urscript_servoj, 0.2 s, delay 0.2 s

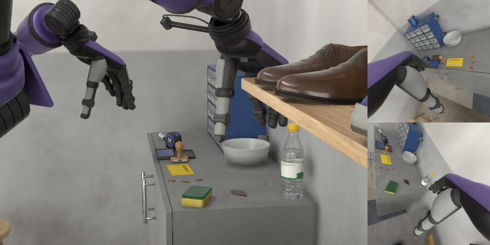R joints 35 147 -40 121 -32 32 160, 492 -733 1074, 0 0 -100, 100 0 0, 168, tips 26 -19 216, 37 182 218, 7 183 219, -22 184 213, -49 181 180. L joints 102 5 -71 106 60 -112 90, 657 -101 1028, 0 0 -100, -100 0 0, 168, tips 26 19 216, 37 -182 218, 7 -183 219, -22 -184 213, -49 -181 180. Torso joints 307. Camera -622 -1435 1350, 77 61 -20, 62 -78 -1
servoj([0.6057, 2.5651, -0.7008, 2.1096, -0.5624, 0.5657, 2.7920]) # right
rq_move(0) # right
set_thumb([0.026, -0.019, 0.216]) # right
set_index([0.037, 0.182, 0.218]) # right
set_middle([0.007, 0.183, 0.219]) # right
set_ring([-0.022, 0.184, 0.213]) # right
set_little([-0.049, 0.181, 0.180]) # right
servoj([1.7789, 0.0826, -1.2407, 1.8472, 1.0405, -1.9473, 1.5627]) # left
rq_move(0) # left
set_thumb([0.026, 0.019, 0.216]) # left
set_index([0.037, -0.182, 0.218]) # left
set_middle([0.007, -0.183, 0.219]) # left
set_ring([-0.022, -0.184, 0.213]) # left
set_little([-0.049, -0.181, 0.180]) # left
set_torso([0.307])

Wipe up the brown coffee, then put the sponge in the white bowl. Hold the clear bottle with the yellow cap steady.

servoj([0.6898, 2.5737, -0.6557, 2.0622, -0.5620, 0.6825, 2.8185]) # right
servoj([1.7692, 0.0584, -1.1872, 1.8564, 0.9991, -2.0113, 1.5413]) # left
set_torso([0.264])
